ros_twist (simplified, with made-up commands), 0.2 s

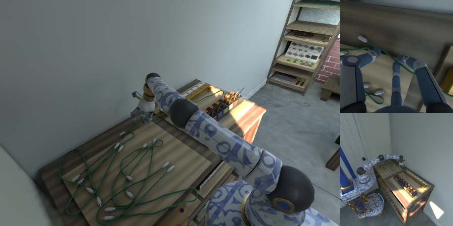R 741 -40 889, 23 22 -95, -32 -90 -29, 29, tips 0 -47 147, 9 5 147, -10 5 147. Base. Camera 95 378 1537, 56 -54 -63, -71 -70 -3

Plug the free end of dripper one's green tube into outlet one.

twist: {linear: {x: -0.022, y: -0.043, z: 0.070}, angular: {x: -0.06, y: 0.01, z: 0.09}}
gripper: {position: 0.028}
thumb: {thumb_x: 0.000, thumb_y: 0.000, thumb_z: 0.000}
index: {index_x: 0.000, index_y: 0.000, index_z: 0.000}
middle: {middle_x: 0.000, middle_y: 0.000, middle_z: 0.000}
cmd_vel: {linear: {x: 0.000, y: 0.000}, angular: {z: 0.00}}
